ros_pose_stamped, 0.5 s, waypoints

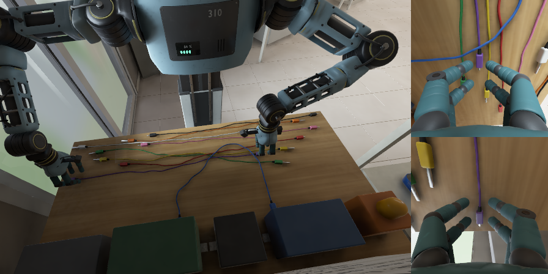R 281 -527 34, 0 0 -100, 100 -1 0, 29, tips 19 -23 131, 19 21 131, -19 23 131, -19 -22 131. L 279 204 50, 1 11 -99, -99 11 0, 18, tips 19 17 131, 19 -18 131, -19 -17 131, -19 17 131. Base. Camera 642 -50 674, -59 5 -81, 13 99 -4
right_pose: {position: {x: 0.2813, y: -0.5268, z: 0.0338}, orientation: {x: -0.710, y: -0.705, z: -0.001, w: 0.001}}
right_gripper: {position: 0.0286}
right_thumb: {thumb_x: 0.0186, thumb_y: -0.0234, thumb_z: 0.1308}
right_index: {index_x: 0.0186, index_y: 0.0214, index_z: 0.1307}
right_middle: {middle_x: -0.0186, middle_y: 0.0227, middle_z: 0.1310}
right_ring: {ring_x: -0.0186, ring_y: -0.0224, ring_z: 0.1311}
left_pose: {position: {x: 0.2793, y: 0.2036, z: 0.0504}, orientation: {x: -0.666, y: 0.744, z: 0.038, w: 0.041}}
left_gripper: {position: 0.0184}
left_thumb: {thumb_x: 0.0186, thumb_y: 0.0169, thumb_z: 0.1309}
left_index: {index_x: 0.0186, index_y: -0.0177, index_z: 0.1310}
left_middle: {middle_x: -0.0186, middle_y: -0.0172, middle_z: 0.1313}
left_ring: {ring_x: -0.0186, ring_y: 0.0174, ring_z: 0.1311}
base: {forward: 0.0000, left: 0.0000, turn_left: 0.000}

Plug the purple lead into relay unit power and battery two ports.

right_pose: {position: {x: 0.2816, y: -0.5267, z: 0.0193}, orientation: {x: -0.709, y: -0.705, z: -0.001, w: 0.000}}
right_gripper: {position: 0.0046}
right_thumb: {thumb_x: 0.0186, thumb_y: -0.0138, thumb_z: 0.1288}
right_index: {index_x: 0.0186, index_y: 0.0100, index_z: 0.1276}
right_middle: {middle_x: -0.0186, middle_y: 0.0089, middle_z: 0.1280}
right_ring: {ring_x: -0.0186, ring_y: -0.0085, ring_z: 0.1280}
left_pose: {position: {x: 0.2828, y: 0.2378, z: 0.0293}, orientation: {x: -0.662, y: 0.740, z: 0.081, w: 0.090}}
left_gripper: {position: 0.0000}
left_thumb: {thumb_x: 0.0186, thumb_y: 0.0033, thumb_z: 0.1253}
left_index: {index_x: 0.0186, index_y: 0.0009, index_z: 0.1234}
left_middle: {middle_x: -0.0186, middle_y: 0.0024, middle_z: 0.1232}
left_ring: {ring_x: -0.0186, ring_y: -0.0013, ring_z: 0.1235}
base: {forward: 0.0001, left: 0.0000, turn_left: 0.000}
